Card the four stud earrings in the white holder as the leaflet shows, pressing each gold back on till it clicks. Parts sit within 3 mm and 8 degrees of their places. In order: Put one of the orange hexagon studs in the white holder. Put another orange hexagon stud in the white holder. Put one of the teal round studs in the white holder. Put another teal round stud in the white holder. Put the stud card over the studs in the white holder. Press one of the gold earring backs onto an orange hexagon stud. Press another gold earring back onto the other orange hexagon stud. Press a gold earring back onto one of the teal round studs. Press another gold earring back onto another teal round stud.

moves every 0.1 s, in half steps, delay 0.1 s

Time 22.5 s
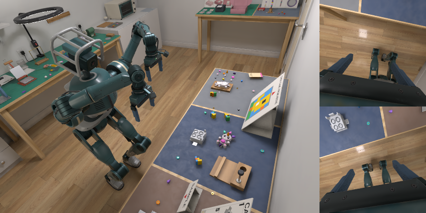C540 R463651421500600501445501417110e393610398 L474648499499600500446500416110e454601571

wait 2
L503500505500498498500
L510498512501496496500
L516498520501494496500e487496512
L521498529503490495500e481494515
L525496538504488493500e476496518
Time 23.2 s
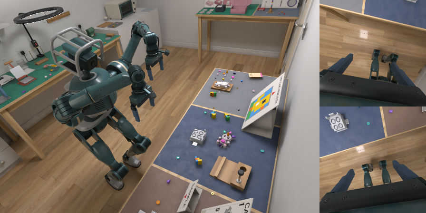C540 R463651421500600501445501417110e393610398 L477648503502600501450502414110e452601573

L531496547504486491500e473498523
L536494556502484488500e468498528
L536494566504480489500e463500533
L536496576504478489500e460504535
L534496584504476489500e456506538
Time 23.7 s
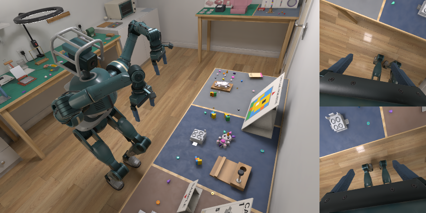C540 R462652421500600501445501417110e393611398 L486647518511599505464509407110e444601581

L530498594504476489500e453510542
L527500601504474489500e453514544
L524506607502474490500e451518543
L519512610501474494500e451524543
L512520613501474496500e451530543
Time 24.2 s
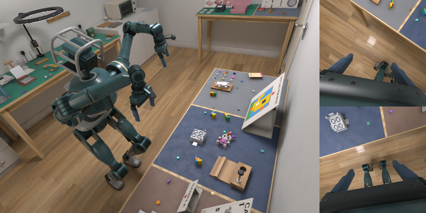C540 R462652421500600501445501417110e393610398 L493648544518598510487512402110e432606593

L504526611500474498500e453534544
L497534606498476498500e455538542
L492542602498478500500e457544540
L489552596497480504500e462548537
L485558587497482505500e467552534
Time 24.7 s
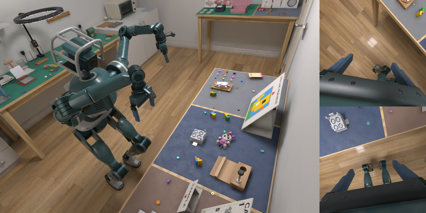C540 R462652421500600501445501417110e393610398 L493658571516598511508509401110e420617604

L483562576495484505500e469552531
L481566566495486507500e472552527
L481566553494488509500e479552524
L481566543494492509500e484554521
L481566535495494507500e486552518
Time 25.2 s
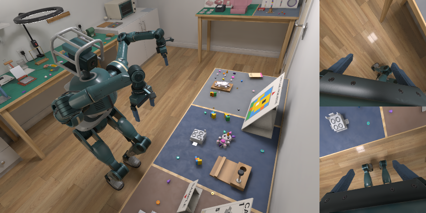C540 R463652421500600501445501417110e393610398 L488675587508599506518505402110e414631611

L483564525495496507500e489546514
L486558518495498507500e494540511
L487552512496498507500e498540510
L488544508497498505500e496534507
L491536504497500505500e499528506
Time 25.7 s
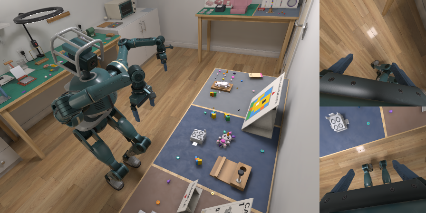C540 R463651421500600501445501417110e393610398 L484689592502600502521501402110e412642614

L491530502e499524504
L496522501497500504500e497518504
L496514501498500502500e498510502
hold
hold
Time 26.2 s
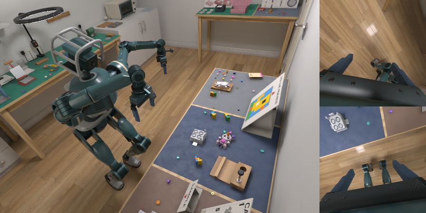C540 R462651421500600501445501417110e393610398 L483694592500600500520500402110e411646615

hold
hold
R483516474500502500460
R463532448500506500460
R450542425500508500460
R445546420500508500460
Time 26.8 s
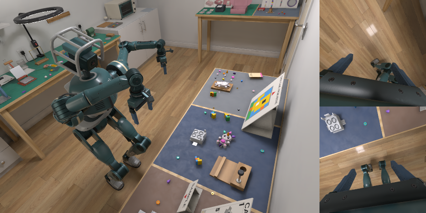C540 R458656415500600501442501418091e386613390 L483694592500600500520500402110e411645615

R445548420500508500460e434524444
R445548420500508500460e432524452
R443546417500508500460e431526456
R443546417500508500460
R443548417500510500461
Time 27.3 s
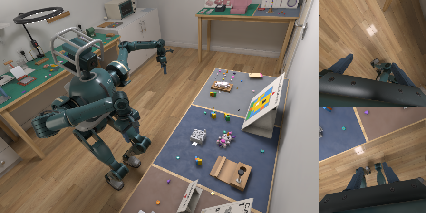C540 R443668393500600501437501423046e368620377 L483694592500600500520500402110e411646615

R445548418500508502500
R445548418500508502500
R443548419498508500500e439532478
R443548419498510500500e438532482
R445546420500508500500e444532487
